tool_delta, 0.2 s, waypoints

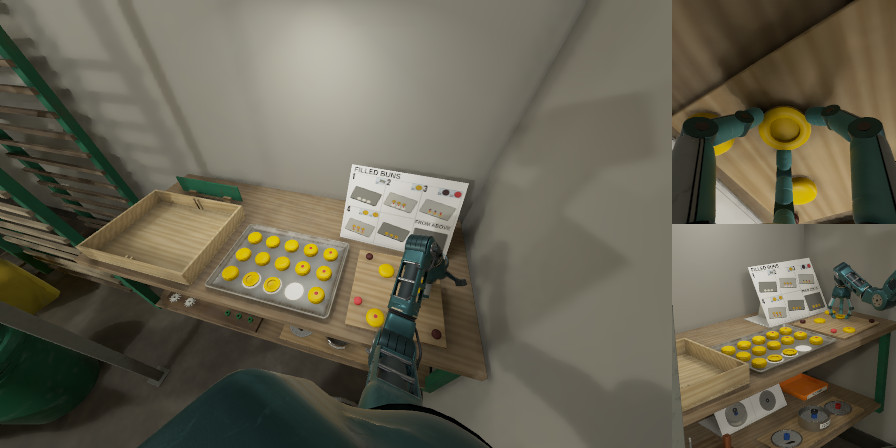R 289 689 393, 0 100 0, -95 0 -30, 52, tips 0 -34 152, 30 17 152, -30 17 152. Base. Head 47 45. Camera 1518, 0 71 71, 100 0 0

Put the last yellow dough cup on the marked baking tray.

R500500496500500500485t500502499i496497499m504497499 B500500500
